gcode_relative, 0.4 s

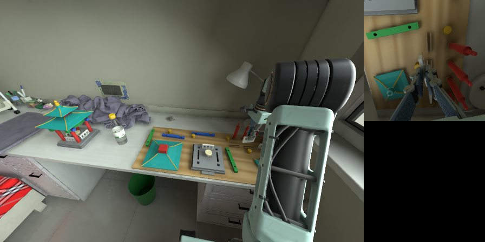R 550 -153 120, 1 -3 -100, 97 23 0, 7. Base. Camera 6 148 589, 79 12 -59, 15 -99 0

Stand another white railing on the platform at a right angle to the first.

G91 G1 X-20.6 Y37.7 Z0.6 A-2.7 B0.6 C16.0 S0.5
